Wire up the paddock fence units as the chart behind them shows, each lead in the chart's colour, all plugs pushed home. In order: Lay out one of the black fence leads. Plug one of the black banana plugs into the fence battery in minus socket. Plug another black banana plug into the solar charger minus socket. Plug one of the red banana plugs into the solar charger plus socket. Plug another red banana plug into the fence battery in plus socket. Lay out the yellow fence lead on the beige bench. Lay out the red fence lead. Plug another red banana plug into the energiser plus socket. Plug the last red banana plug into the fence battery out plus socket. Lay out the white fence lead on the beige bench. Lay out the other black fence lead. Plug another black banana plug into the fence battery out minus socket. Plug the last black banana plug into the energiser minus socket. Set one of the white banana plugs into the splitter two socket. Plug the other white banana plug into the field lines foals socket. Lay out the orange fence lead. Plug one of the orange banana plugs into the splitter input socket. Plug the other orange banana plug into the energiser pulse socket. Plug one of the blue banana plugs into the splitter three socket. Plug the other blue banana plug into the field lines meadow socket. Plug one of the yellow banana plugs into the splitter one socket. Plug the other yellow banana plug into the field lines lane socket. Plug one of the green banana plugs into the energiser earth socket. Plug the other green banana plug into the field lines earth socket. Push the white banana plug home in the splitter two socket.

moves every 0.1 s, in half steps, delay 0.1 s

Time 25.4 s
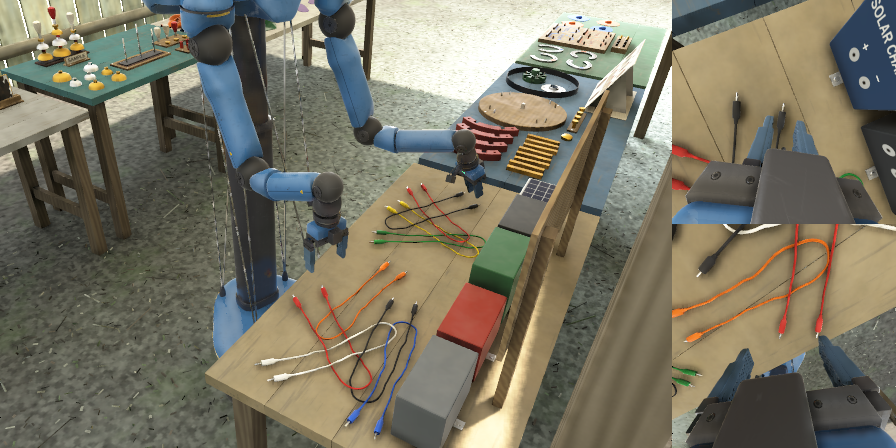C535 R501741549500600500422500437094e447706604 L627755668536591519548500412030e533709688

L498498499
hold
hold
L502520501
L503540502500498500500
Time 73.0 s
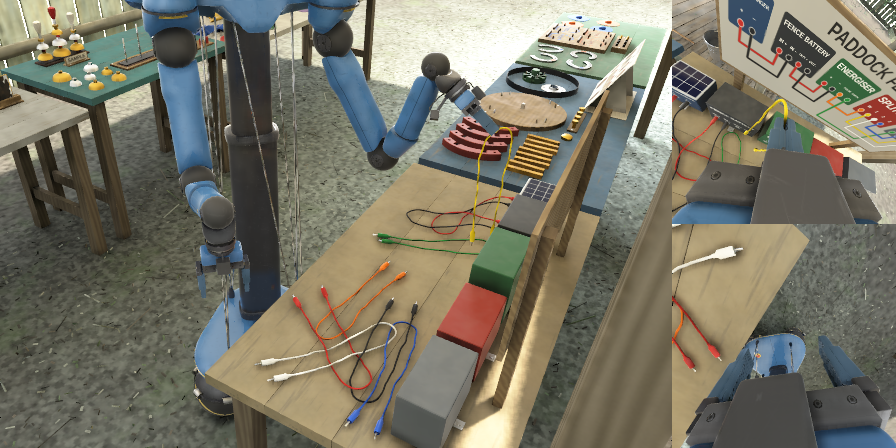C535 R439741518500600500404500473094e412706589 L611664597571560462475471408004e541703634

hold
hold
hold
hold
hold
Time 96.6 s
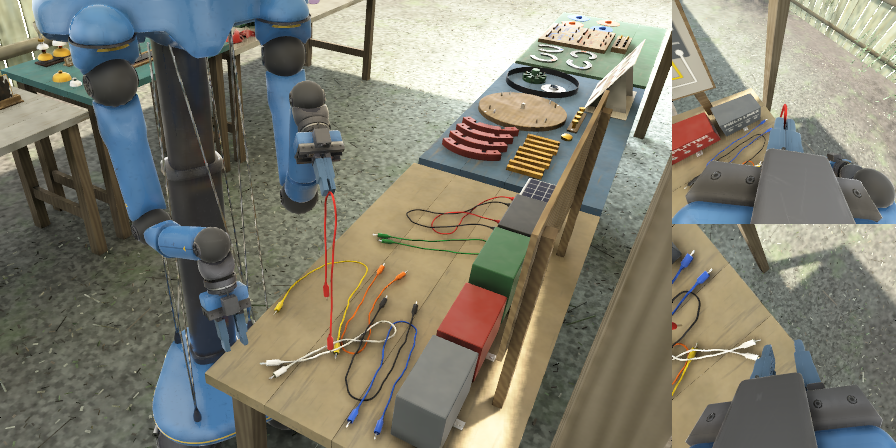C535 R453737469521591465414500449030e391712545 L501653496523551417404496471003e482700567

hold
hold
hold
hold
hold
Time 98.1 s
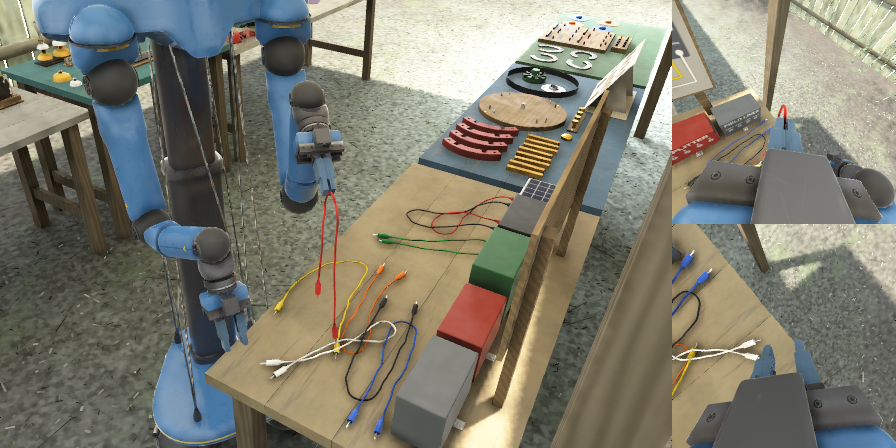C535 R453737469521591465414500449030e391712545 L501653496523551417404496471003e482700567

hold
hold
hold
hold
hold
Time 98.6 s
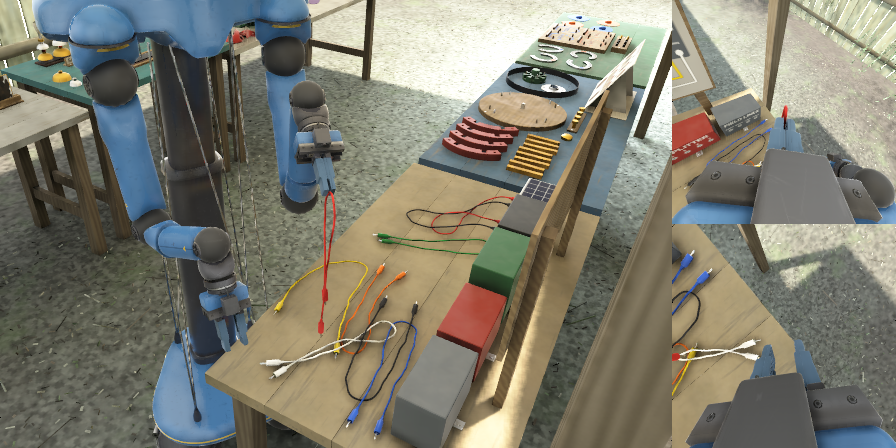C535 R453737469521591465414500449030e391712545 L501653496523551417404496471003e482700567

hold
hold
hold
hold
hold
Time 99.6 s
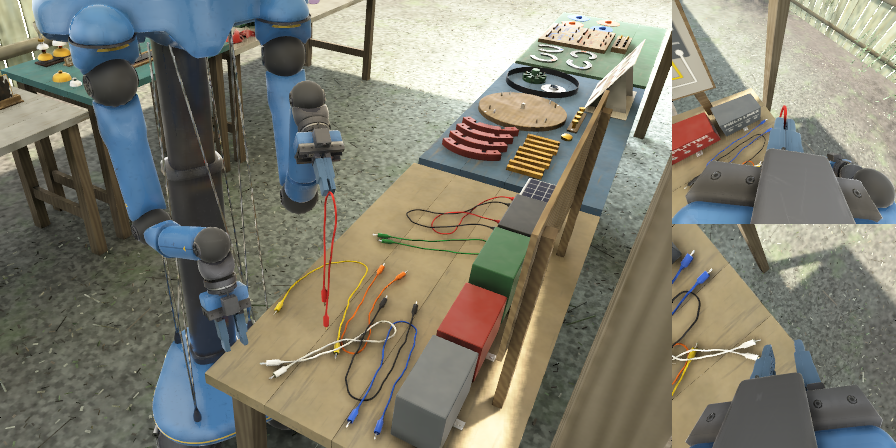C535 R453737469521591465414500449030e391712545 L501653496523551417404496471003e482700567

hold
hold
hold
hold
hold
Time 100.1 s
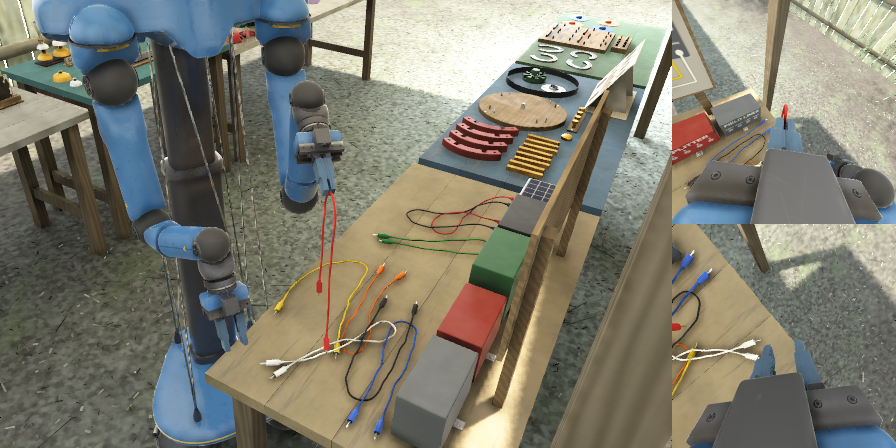C535 R453737469521591465414500449030e391712545 L501653496523551417404496471003e482700567

hold
hold
hold
hold
hold
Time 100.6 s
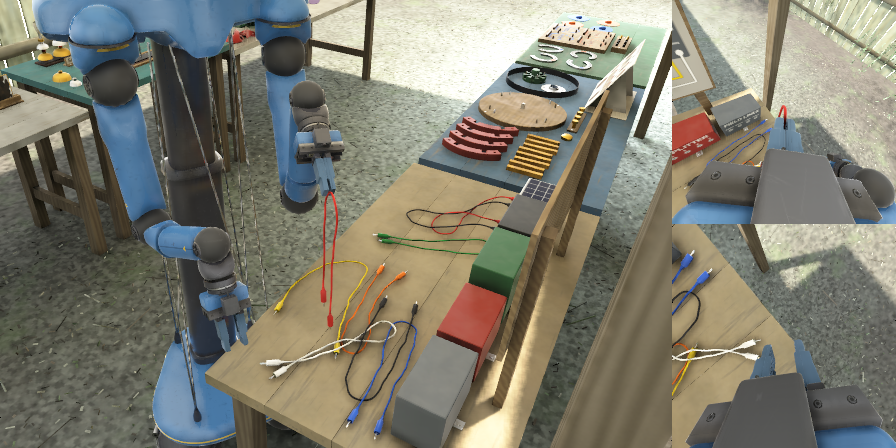C535 R453737469521591465414500449030e391712545 L501653496523551417404496471003e482700567

hold
hold
hold
hold
hold
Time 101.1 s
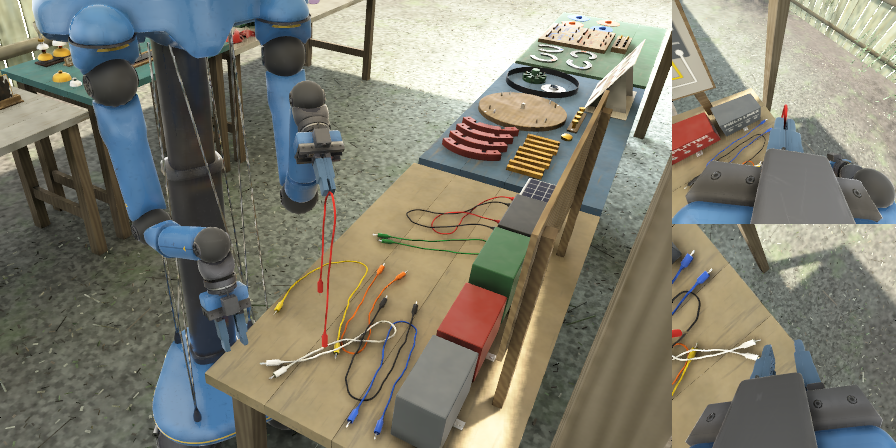C535 R453737469521591465414500449030e391712545 L501653496523551417404496471003e482700567

hold
hold
hold
hold
hold
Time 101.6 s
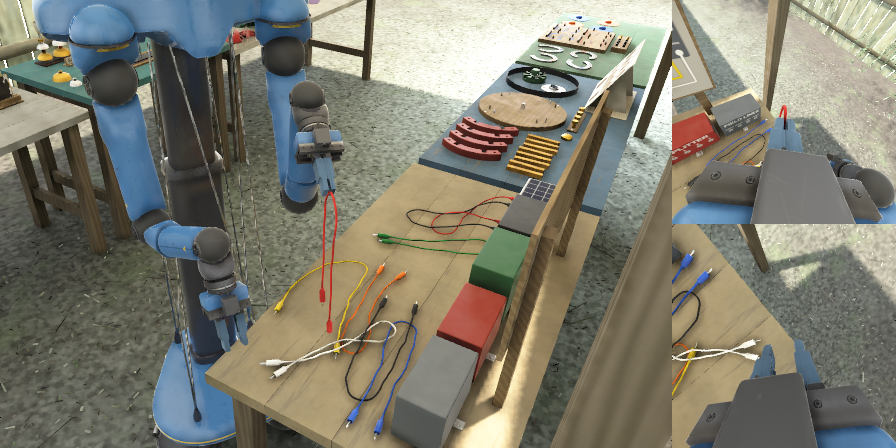C535 R453737469521591465414500449030e391712545 L501653496523551417404496471003e482700567

hold
hold
hold
hold
hold
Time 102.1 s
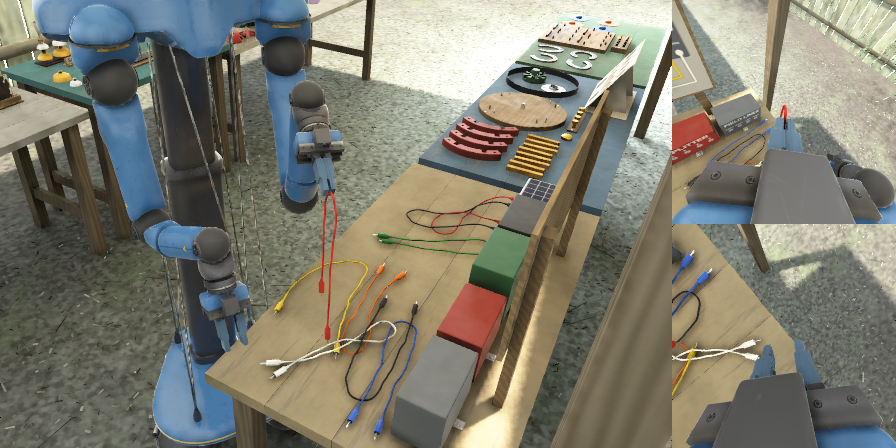C535 R453737469521591465414500449030e391712545 L501653496523551417404496471003e482700567

hold
hold
hold
hold
hold
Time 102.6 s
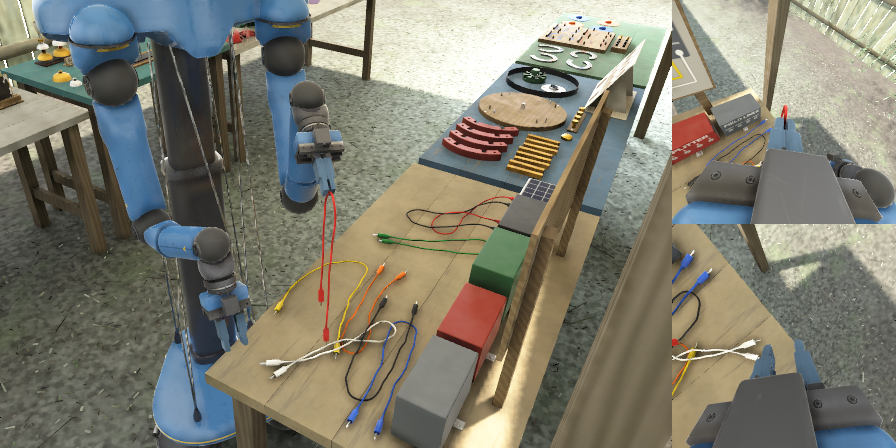C535 R453737469521591465414500449030e391712545 L501653496523551417404496471003e482700567

hold
hold
hold
hold
hold
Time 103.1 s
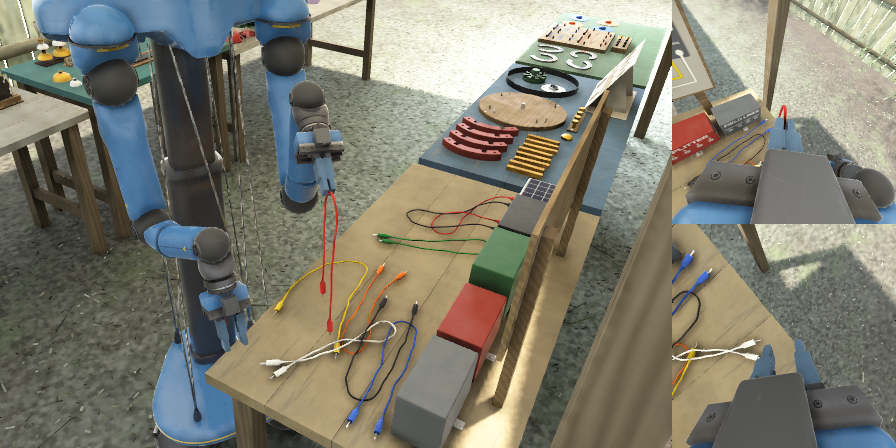C535 R453737469521591465414500449030e391712545 L501653496523551417404496471003e482700567

hold
hold
hold
hold
hold
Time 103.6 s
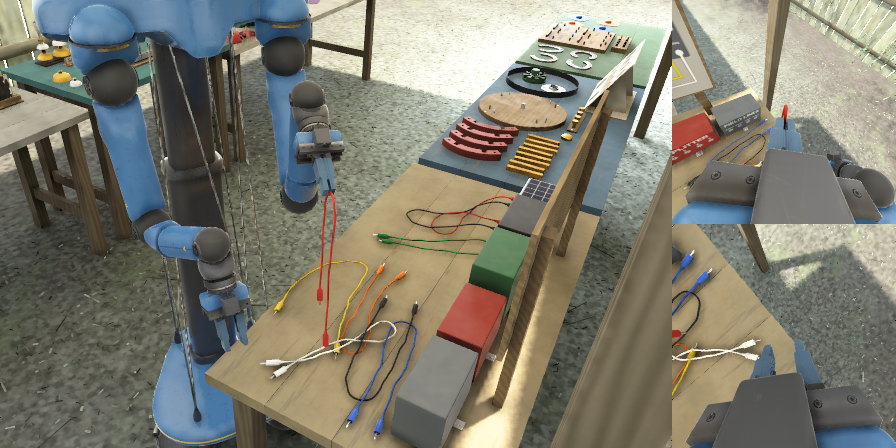C535 R453737469521591465414500449030e391712545 L501653496523551417404496471003e482700567

hold
hold
hold
hold
hold
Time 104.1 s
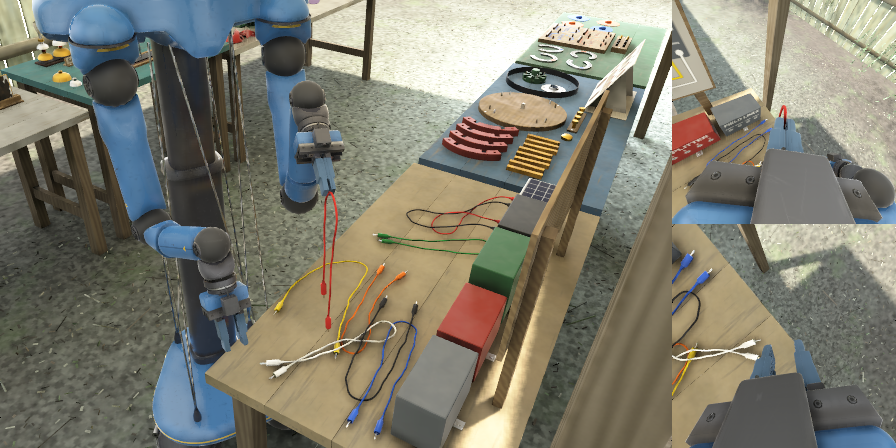C535 R453737469521591465414500449030e391712545 L501653496523551417404496471003e482700567

hold
hold
hold
hold
hold
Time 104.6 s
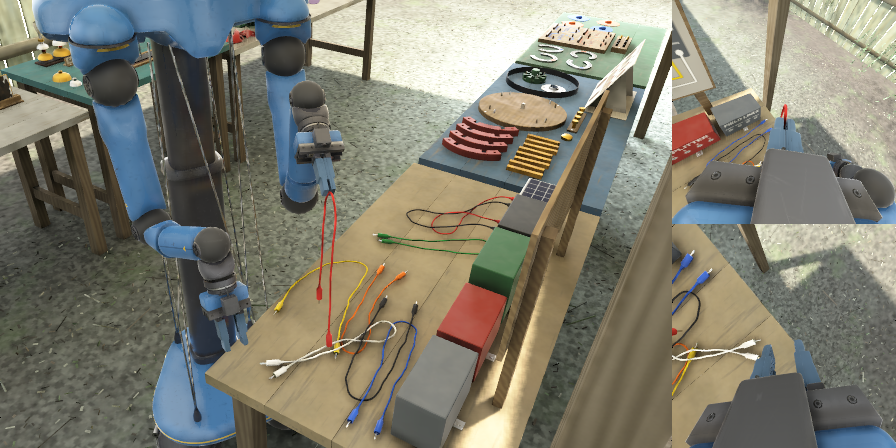C535 R453737469521591465414500449030e391712545 L501653496523551417404496471003e482700567

hold
hold
hold
hold
hold
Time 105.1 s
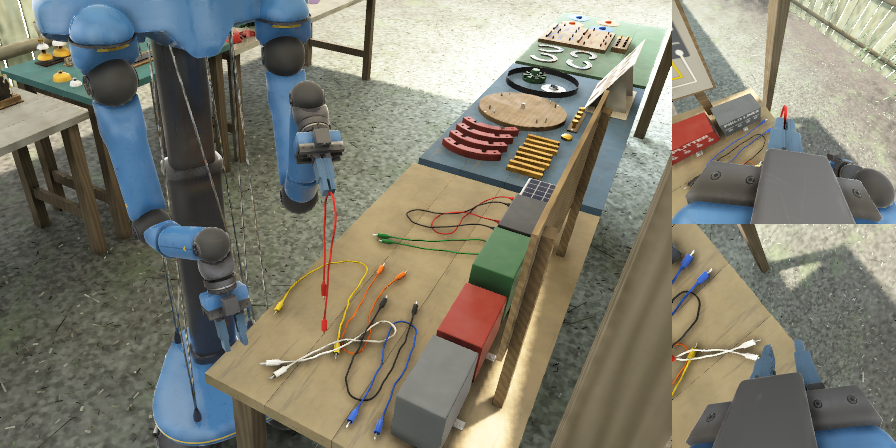C535 R453737469521591465414500449030e391712545 L501653496523551417404496471003e482700567

hold
hold
hold
hold
hold
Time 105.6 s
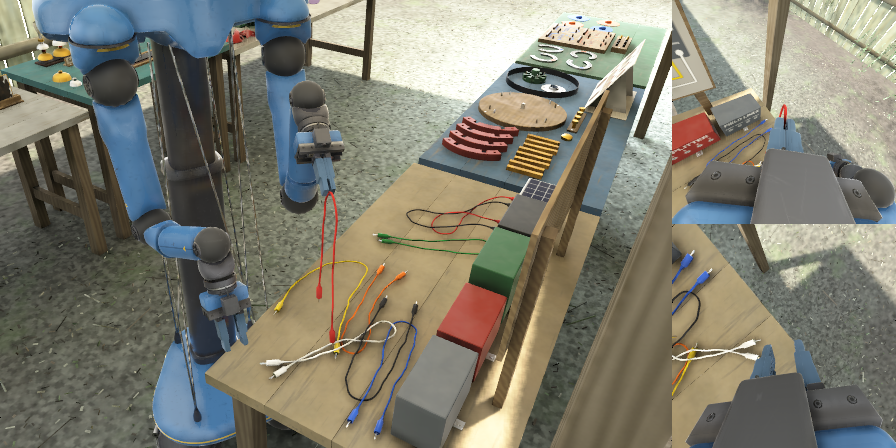C535 R453737469521591465414500449030e391712545 L501653496523551417404496471003e482700567

hold
hold
hold
hold
hold
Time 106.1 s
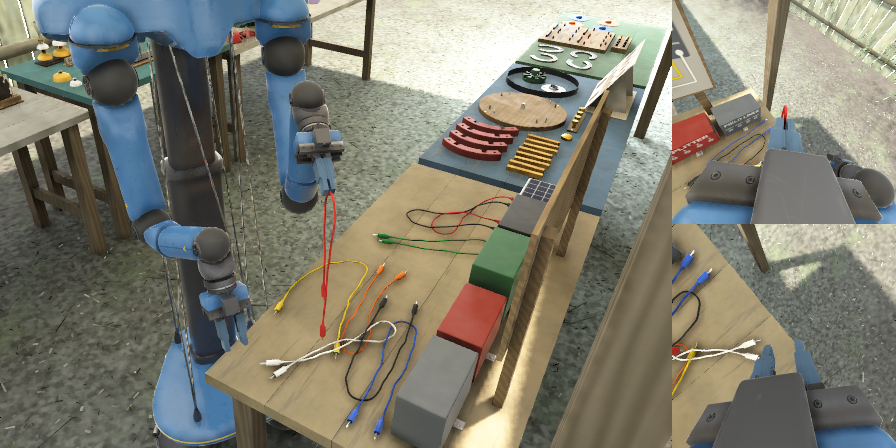C535 R453737469521591465414500449030e391712545 L501653496523551417404496471003e482700567

hold
hold
hold
hold
hold
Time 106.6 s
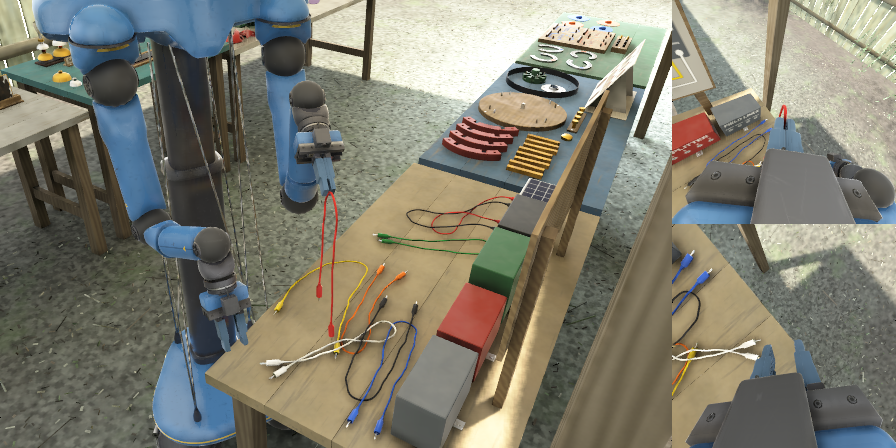C535 R453737469521591465414500449030e391712545 L501653496523551417404496471003e482700567

hold
L520500510498494503500
L541500522497486505500
L560500533496478509500
L576502542496472512500
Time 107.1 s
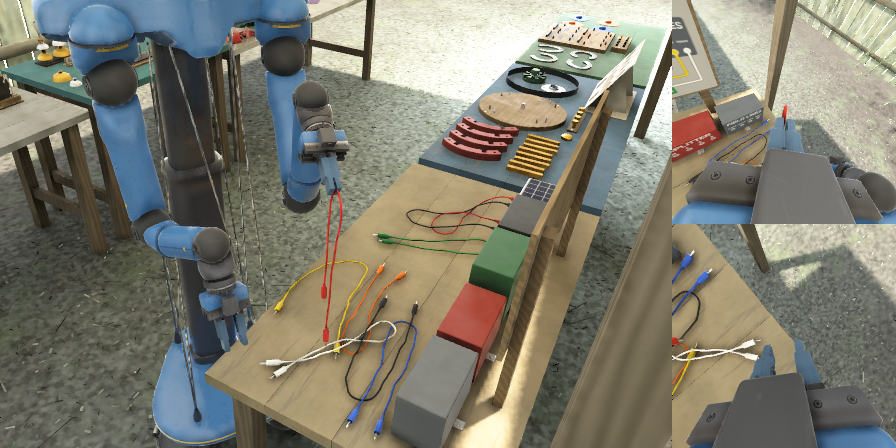C535 R453737469521591465414500449030e391712545 L506653498526550417406493466003e484700568

L590504550495468514500
L598504555492464514500
L600502559491460516500
L601502562491460516500
L599502564490460515500
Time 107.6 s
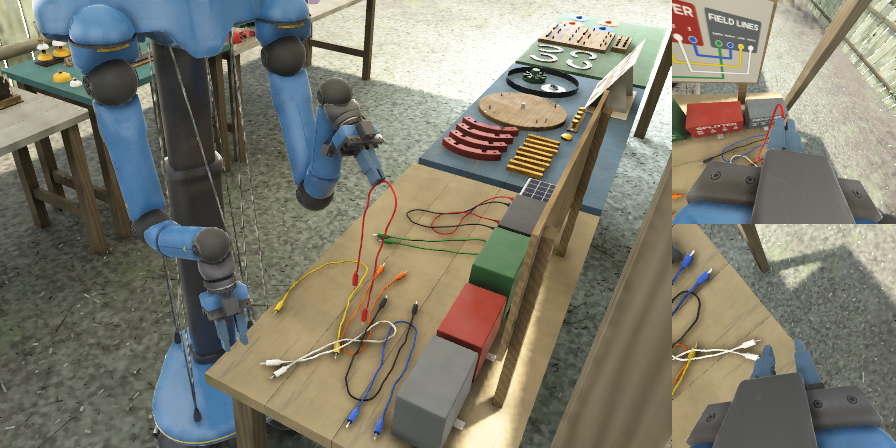C535 R453737469521591465414500449030e391712545 L533654513546550427425477438003e496701576

L597502567488460513500
L595502570488460513500
L592504574488462513500
L587504577486462512500
L584502582485460511500
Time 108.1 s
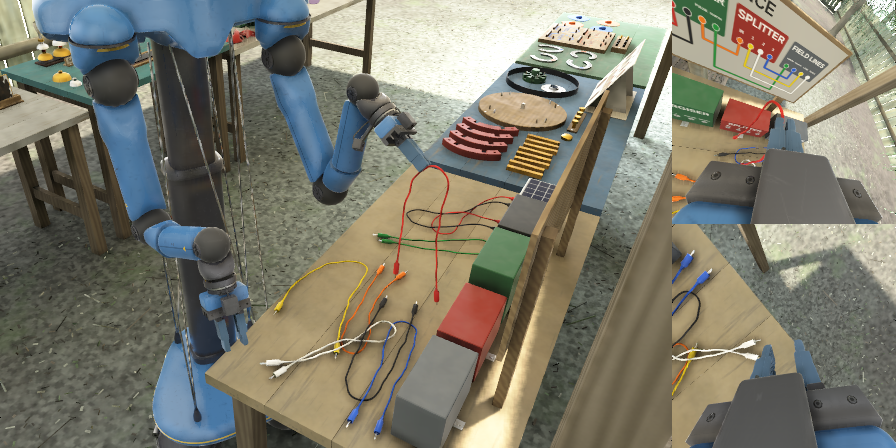C535 R453737469521591465414500449030e391712545 L557655530562550439453462420003e503702583

L580502587485460511500
L576504586487462511500
L567512582489466512500
L556524577492470511500
L535542562499478512500
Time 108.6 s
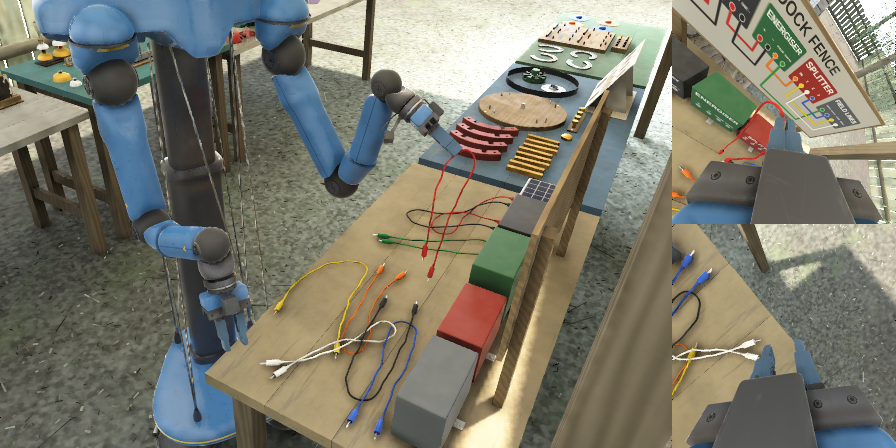C535 R453737469521591465414500449030e391712545 L578657553574551457488447416003e510702592

L512558548505488513500
L494568550512492514500
L484574560517494514500
L478576573517494514500
L476578581518494513500
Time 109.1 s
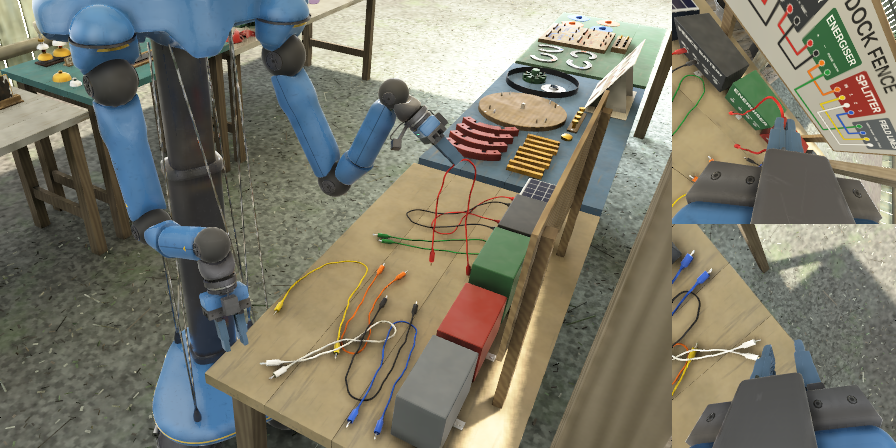C535 R453737469521591465414500449030e391712545 L582673569572563470505452412003e504707601

L477580584517494510500
L477580584517494510500
L477578584519494511500
L477578584518494513500
L477580584517494517500
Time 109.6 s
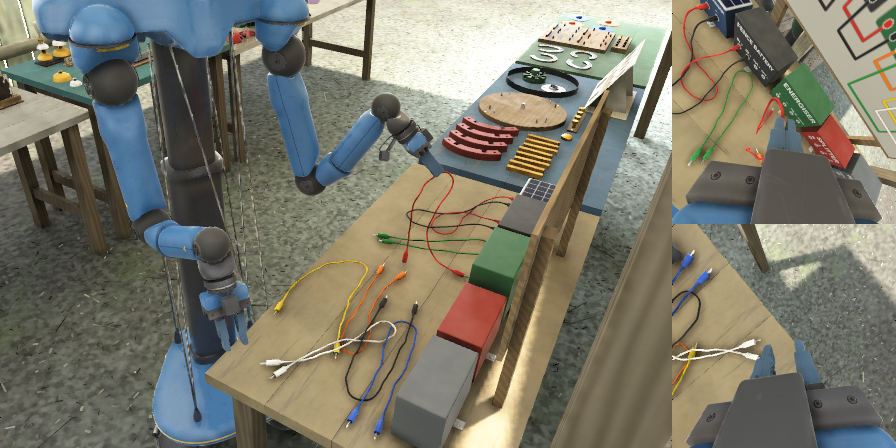C535 R453737470521591465414500449030e391712545 L575695592566574485514468406003e487713612

L477580584518496520500
L477580584515496520500
L477580584514496522500
L477578584514496522500
L477578584511496523500
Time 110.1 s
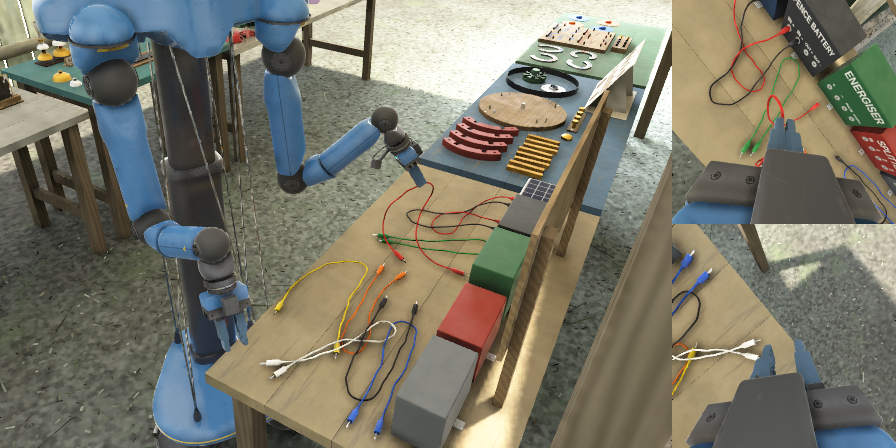C535 R453737469521591465414500449030e391712545 L569717615552586499522486404003e474715616

L477580584509496521500
L477578584509496519500
L477578584510498514500
L477578584510498510500
L477578584510498507500
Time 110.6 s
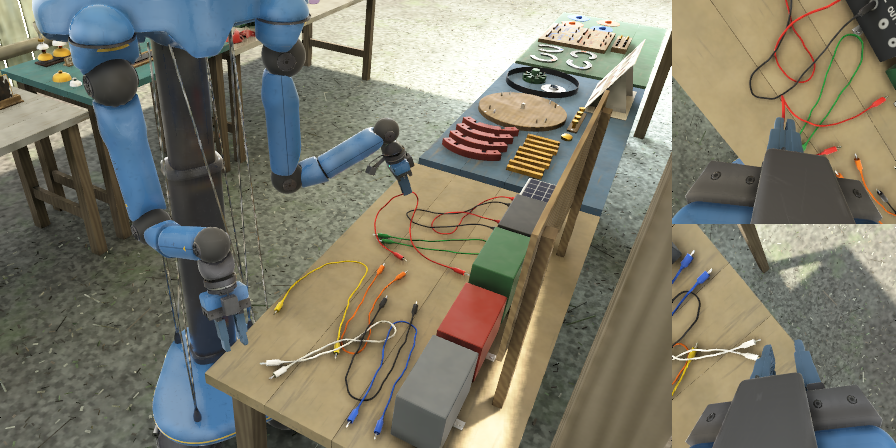C535 R453737469521591465414500449030e391712545 L563739638535593508526498403003e470715616

L478574583509498504500
L480566572508498503500
L484558560506498502500
L489544546506498502500
L493530534504500501527
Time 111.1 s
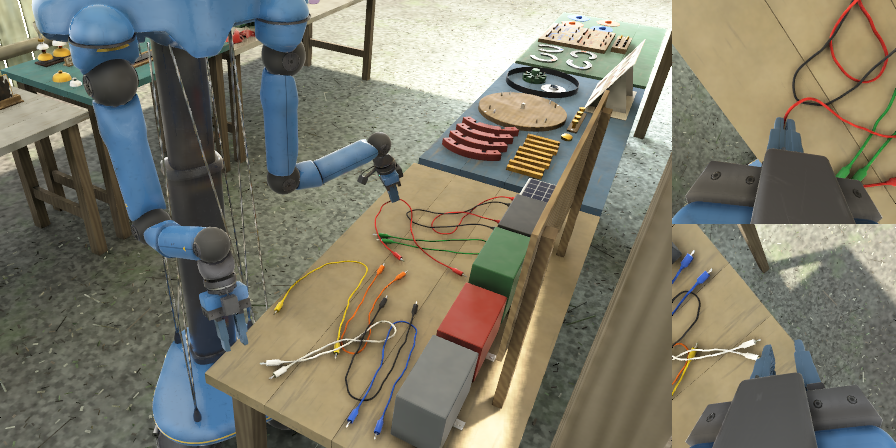C535 R453737469521591465414500449030e391712545 L557759659531594515527506404003e468715615

L496514519
hold
hold
hold
hold
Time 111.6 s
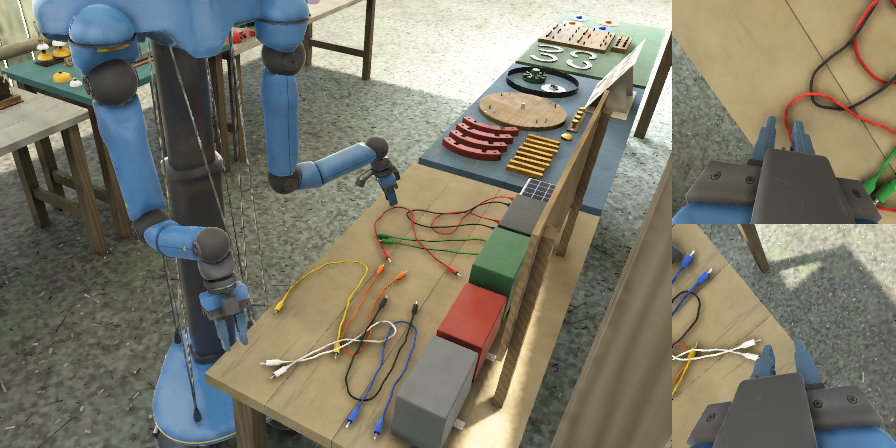C535 R453737469521591465414500449030e391712545 L556763664531594516527508404031e468715615

hold
hold
L501478496500510500500
L506460485500524497500
L525460451498536496500
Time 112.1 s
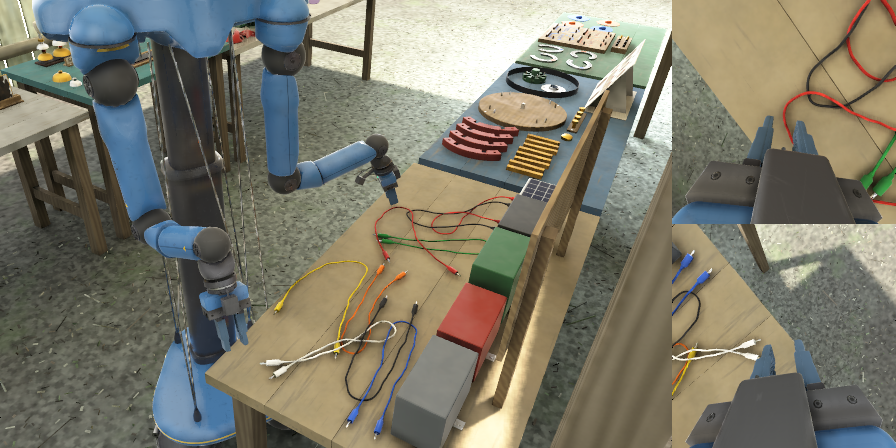C535 R453737469520591465414500449030e391712545 L557759662533593514519508402030e468715615

L542470414497546498500
L553480395497550498500
L556488388497550498500
L557492383497550498500
L555496382496550499500
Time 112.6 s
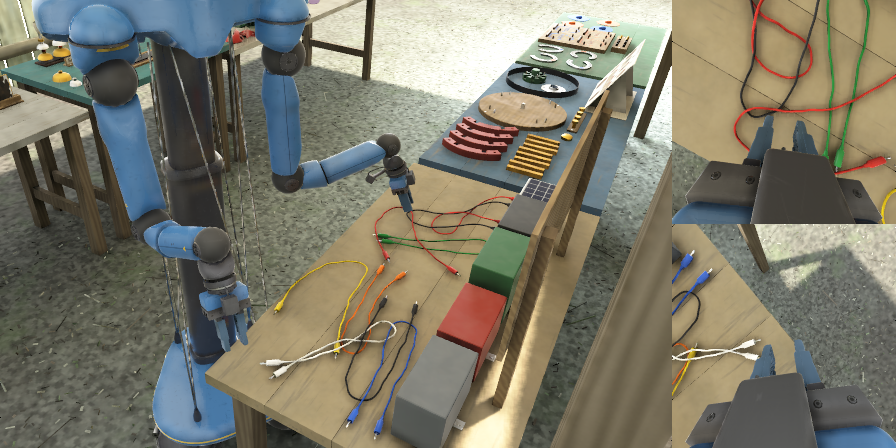C535 R453737469520591465414500449030e391712545 L568754638537593498479506402030e471715617

L555496382494550498500
L555498382494550498500
L555502382496550499500
L555502382496552499500
L554502384496550499500
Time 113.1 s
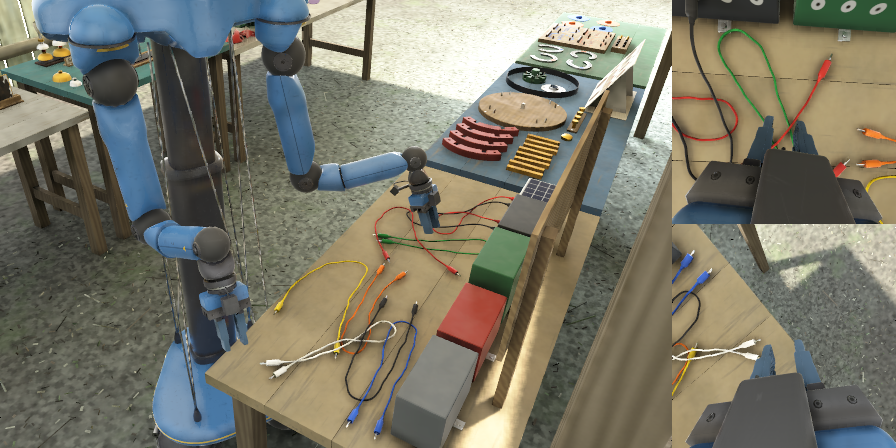C535 R453737469521591465414500449030e391712545 L585753602530592476433503426030e488713616

L552504387496548499500
L544504404494542501500
L534502426497532500500
L519500460497518500500
hold
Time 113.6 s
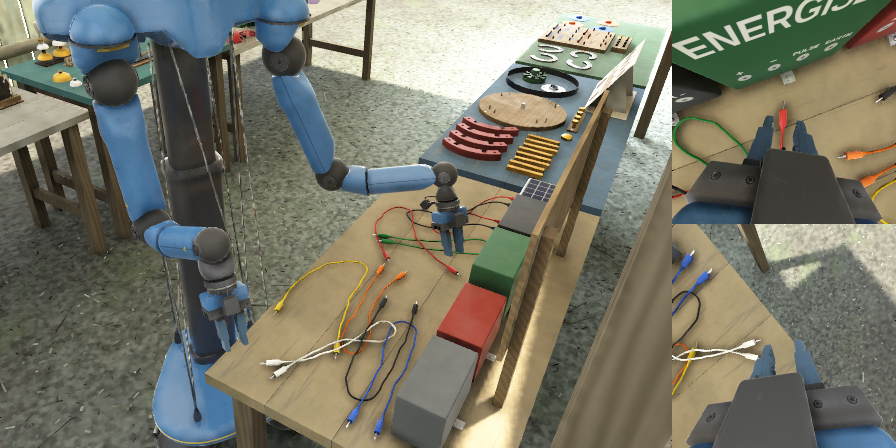C535 R453737469520591465414500449030e391712545 L595754580520592465412501452030e503708612

hold
L499498502
hold
hold
L501520498500492500500
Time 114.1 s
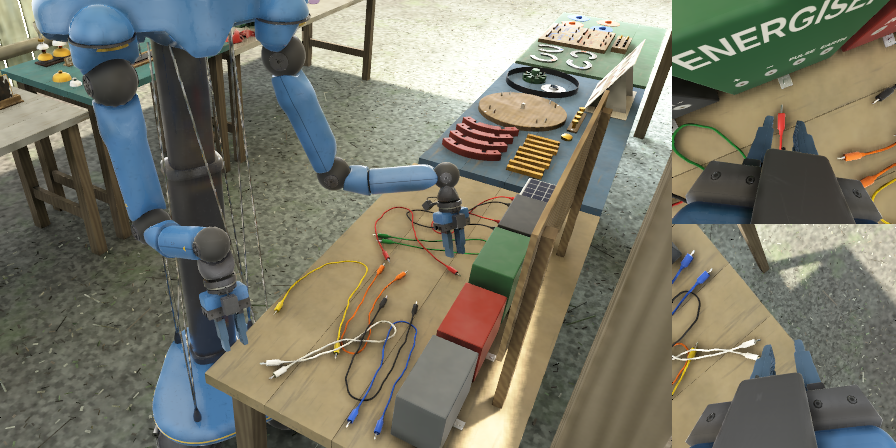C535 R453737470521591465414500449030e391712545 L595754580520591464412500452030e505708611

L501540498500484500500
L500550500501482498500
L500552500501482498500
L498546499500488500500
L500536500500496500470
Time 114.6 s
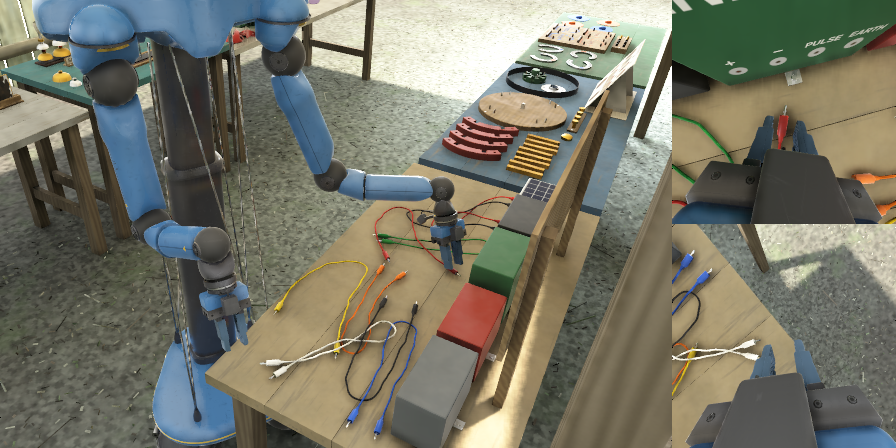C535 R453737469521591465414500449030e391712545 L595766579524591468419501441030e502709611

L500520500
hold
hold
hold
hold
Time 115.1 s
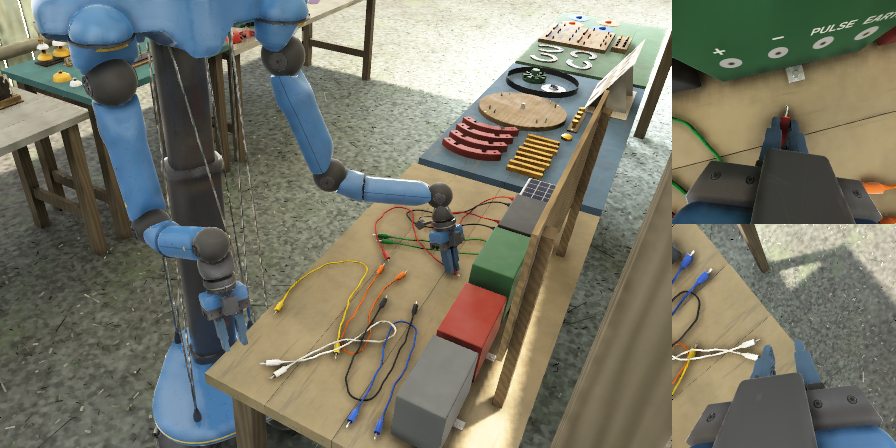C535 R453737469521591465414500449030e391712545 L595769579525591468420501440012e502709611

hold
hold
L502484501500496500500
L502466501500494500500
L508448503500486500500
L517442507502476501500
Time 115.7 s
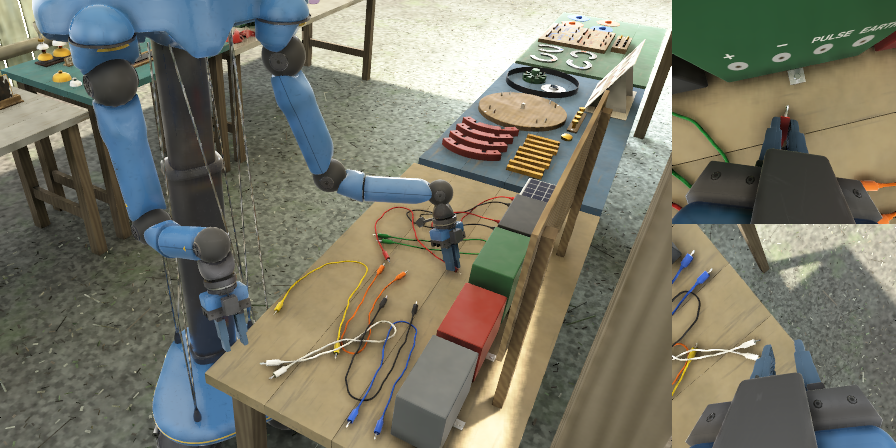C535 R453737469520591465414500449030e391712545 L595766579526591468421501438012e501709611

L535454513502462501500
L550476516500452503500
L547498509500460503500
L537510500502474501500
L520508497501488498500
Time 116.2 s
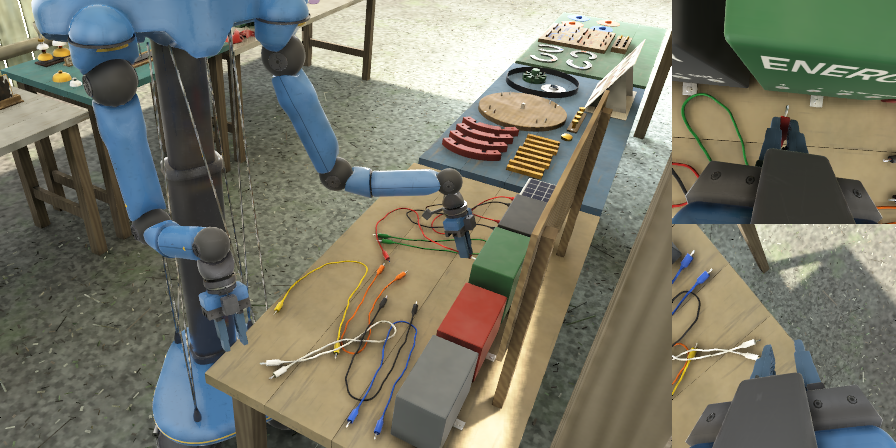C535 R453737469521591465414500449030e391712545 L605757582533592479446500416012e507707609

hold
L498498499
hold
L500500500
L504502498499500502500
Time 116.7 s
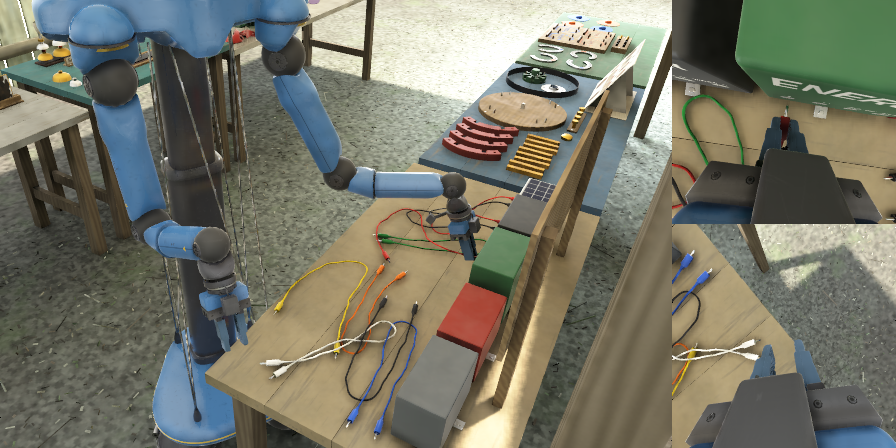C535 R453737469521591465414500449030e391712545 L607758582534592481450501413012e509706608

L508502496
L508502496
L508500496
L510498493
L514498490
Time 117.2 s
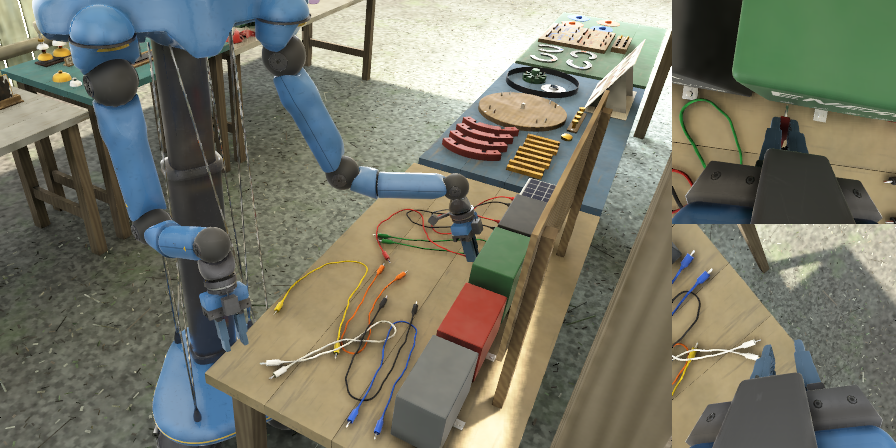C535 R453737469520591465414500449030e391712545 L609758581534592481450500413012e511705608

L521498488
L526500484498500499500
L527500483498500496500
L530498482496500495500
L524498483496500495500
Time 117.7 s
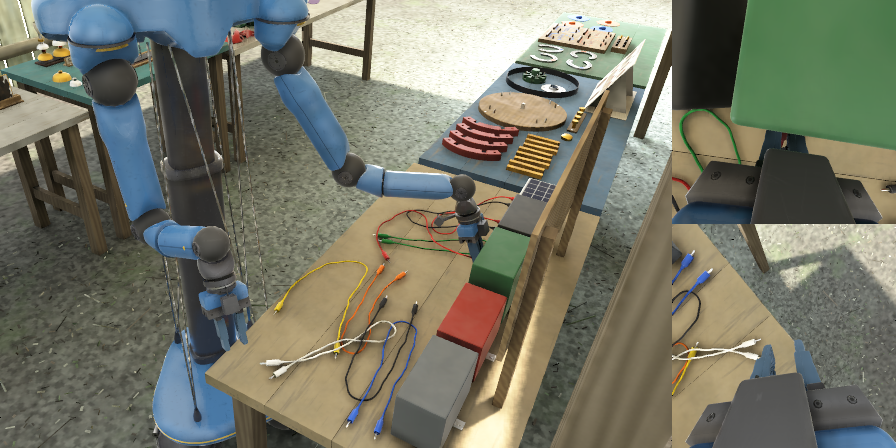C535 R453737470521591465414500449030e391712545 L613758579534592481451500413012e516702606

L522498486
L509498494498500496500
L497498500501500498500
L494498501
hold
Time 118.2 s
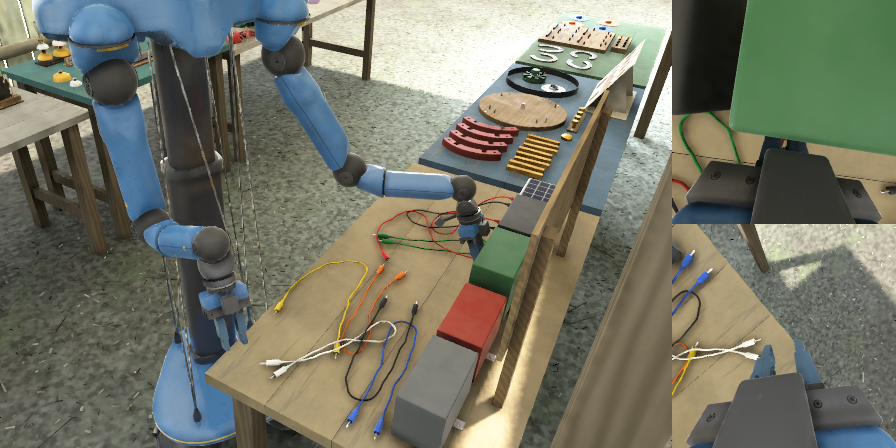C535 R453737469520591465414500449030e391712545 L613758579533592482451500413012e515702606

hold
hold
L497498498499502502518
hold
hold
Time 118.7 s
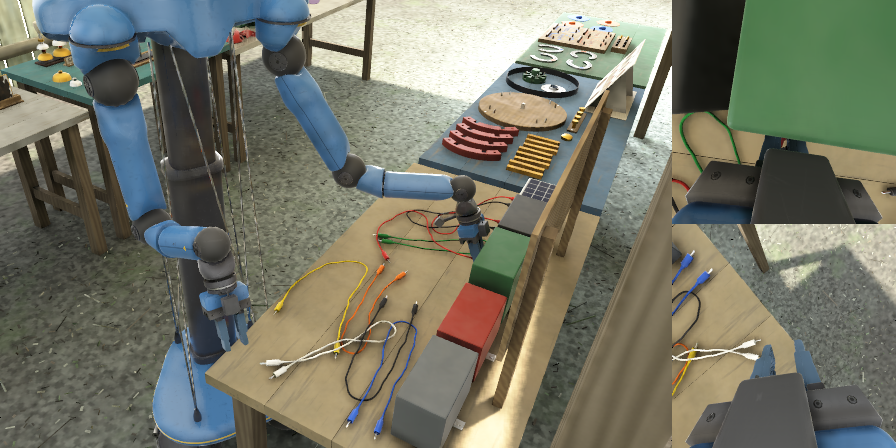C535 R453737469520591465414500449030e391712545 L613758579534592481451500413012e515702606

hold
hold
hold
L499496502
L496482502500508500500
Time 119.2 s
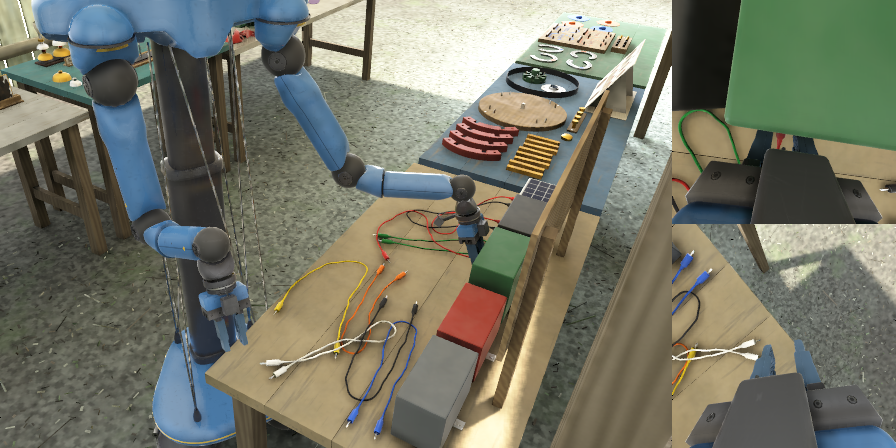C535 R453737469521591465414500449030e391712545 L613758578533592481450500413030e515702606

L486464500500516500500
L459458485498522499500
L432462468498528499500
L409478455500530500500
L401492446500526500500
